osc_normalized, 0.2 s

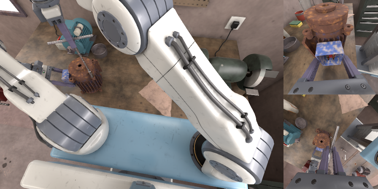R 553 292 376, 0 0 -100, -85 -53 0, 10. L 563 438 88, 23 -77 -60, -96 -29 0, 62. Camera 222 -9 726, 43 8 -90, 16 -99 -1

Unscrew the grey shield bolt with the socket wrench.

[-0.002, -0.001, 0.000, -0.002, 0.000, 0.531, 1.00, 0.000, 0.000, 0.000, 0.000, 0.000, 0.000, -0.28]
